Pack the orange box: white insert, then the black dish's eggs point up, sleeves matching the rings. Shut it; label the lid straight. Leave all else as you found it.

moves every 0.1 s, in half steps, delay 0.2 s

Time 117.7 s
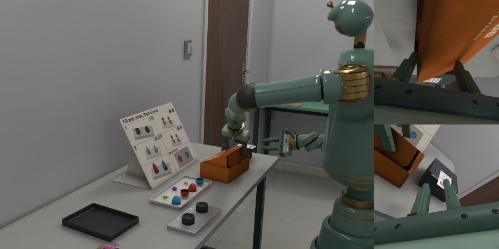C514 R592639702416525548506417555026e706619699 L558641686508587548412484545069e557563594

R518508531546488469500e503480553
R508508533540490473500e496484545
R492510530528492480500
R477512524516496490500
R476510517507498495500 L500502500
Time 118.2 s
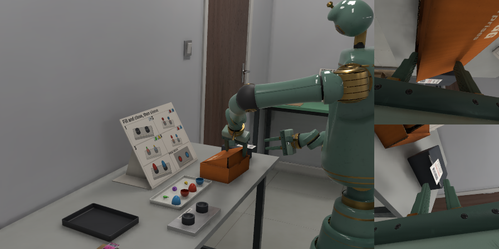C514 R595641711418529549477404518026e706615711 L558642686509587548412484545069e557564594

R488504507
hold
R500498500
hold
L503502499
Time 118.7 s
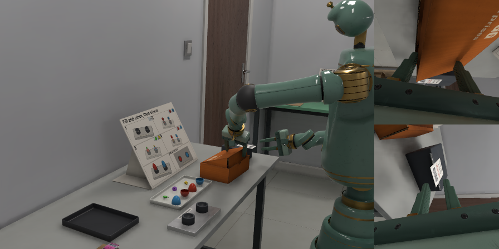C514 R592642713418530549475404515026e703615712 L558642686509587548412484545069e557564594

L505504498497504496500
L508506497498506495500
L511504496498508495500
L510504494496508494510
L508504493496506494500
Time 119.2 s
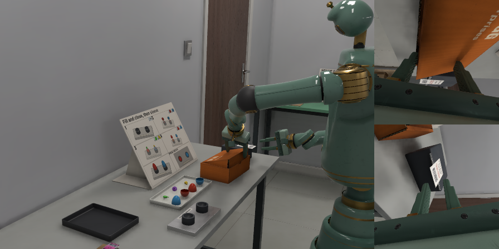C514 R592642713418530549475404515026e703615712 L559643685512587547414486549069e557565593

L507506495497504496518
L506508496
L503508499
L503512499
L503512499
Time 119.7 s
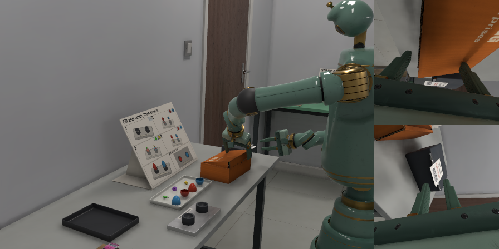C514 R592642713418530549475404515026e703615712 L561645684516588545415489551092e557567593

L503512499
L502512501
L500510500
L500508500
L500508500
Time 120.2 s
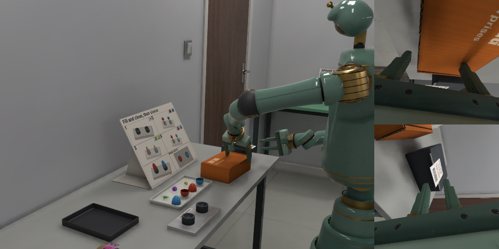C514 R592642713418530549475404515026e703615712 L561647684516588545415489551092e558569594

hold
hold
hold
hold
R485510508500502500500 L502476501499500497500
R467520517 L499444502503498495500
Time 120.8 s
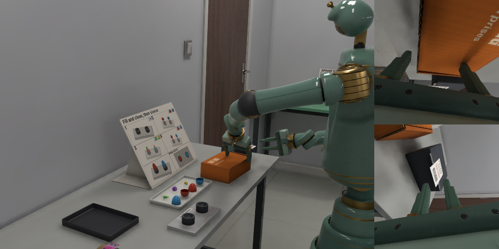C514 R592642713418530549475404515026e703615712 L561648684515588546415488551092e558569594

R462520519500502500500 L489424508516492486500
R466516519 L478426514530484475460e491504451
R472512516 L461448521536482471460
R480508510 L445470527536484471460
R490504506 L450494520528488478460
